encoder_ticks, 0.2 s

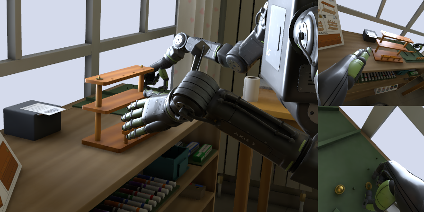R joints 13 56 27 50 61 -65 -40, 390 -713 7, -1 0 -100, 98 -18 -1, 19, tips 17 23 106, 17 70 108, 6 44 74, -10 41 66, -21 39 60. L joints -5 51 11 122 103 -72 21, 336 201 159, -34 -74 -57, -93 37 7, 30, tips 56 -104 74, 27 -144 97, 4 -154 102, -18 -145 98, -40 -123 85. Torso joints 384. Base. Camera 372 1247 469, 0 -97 -26, -100 -1 6
2192,2680,2357,2617,2739,1304,1589,19,17,23,106,17,70,108,6,44,74,-10,41,66,-21,39,60,1993,2627,2174,3431,3215,1224,2288,30,56,-104,74,27,-144,97,4,-154,102,-18,-145,98,-40,-123,85,384,0,0,2048

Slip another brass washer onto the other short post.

2195,2674,2354,2609,2738,1313,1581,19,17,23,106,17,70,107,6,44,74,-10,41,66,-21,39,60,1993,2627,2174,3431,3215,1224,2288,30,56,-104,75,27,-144,97,4,-154,102,-18,-145,97,-40,-124,84,384,0,0,2048
